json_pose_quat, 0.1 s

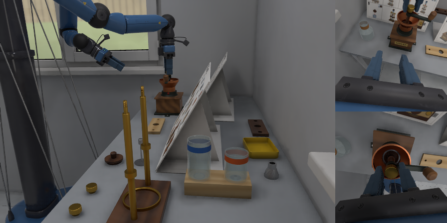R 546 176 200, 0 0 -100, 35 -94 0, 35. L 305 193 223, 80 17 -58, 14 -98 -10, 38. Base. Camera 764 -1145 397, -16 94 -28, 99 16 -3
{"right": {"position": [0.546, 0.176, 0.200], "rotation": [0.001, 0.984, 0.177, -0.001], "gripper": 0.035}, "left": {"position": [0.305, 0.193, 0.223], "rotation": [0.078, -0.887, -0.039, -0.454], "gripper": 0.038}, "base": [0.000, 0.000, 0.000]}

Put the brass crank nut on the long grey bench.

{"right": {"rotation": [0.001, 1.000, -0.027, -0.001], "gripper": 0.042}}
